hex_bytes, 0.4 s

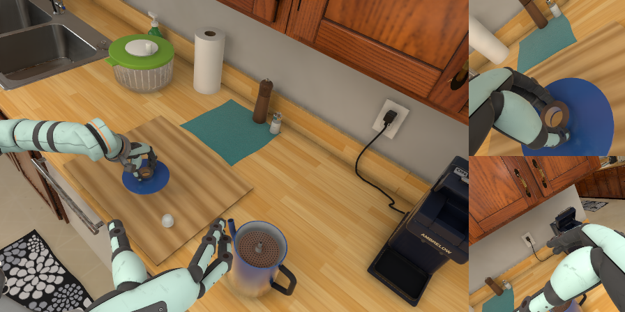R -32 291 180, -7 31 95, 100 3 6, 81, tips 13 -10 103, 18 89 104, 3 90 105. L -157 687 594, 13 99 -6, -45 0 -89, 32, tips 13 -16 105, 18 -61 105, 3 -61 105. Base. Camera 813, 8 71 70, 99 -11 0

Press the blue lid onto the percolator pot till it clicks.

800800800800800800000800800800800800800800800800BF58705F97B87F1A00C8C800800800800800800800800800800800800
